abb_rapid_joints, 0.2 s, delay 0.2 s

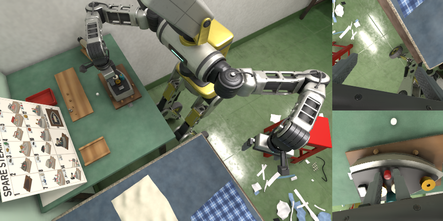R joints 83 53 -76 122 -88 100 73, 365 -193 99, 0 0 -100, -7 -100 0, 22. L joints 90 144 -71 133 -77 104 -155, 90 479 146, 0 0 -100, 57 -82 0, 110. Torso joints 373. Base. Camera 463 395 863, -25 -35 -90, -79 61 -1
T_ROB_R: MoveAbsJ [83.4,53.4,-75.8,122.1,-88.5,99.6,72.6], vmax, fine, tool0;
T_ROB_R: g_MoveTo 21.7;
T_ROB_L: MoveAbsJ [90.1,144.4,-71.4,132.7,-77.1,103.8,-155.2], vmax, fine, tool0;
T_ROB_L: g_MoveTo 110.0;
Set_torso [373.2];
Set_base [0.0,0.0,0.0];

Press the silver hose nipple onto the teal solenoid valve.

T_ROB_R: MoveAbsJ [85.9,51.7,-74.1,117.2,-86.2,102.5,68.3], vmax, fine, tool0;
T_ROB_L: MoveAbsJ [90.1,144.3,-71.4,132.7,-77.1,103.8,-155.1], vmax, fine, tool0;
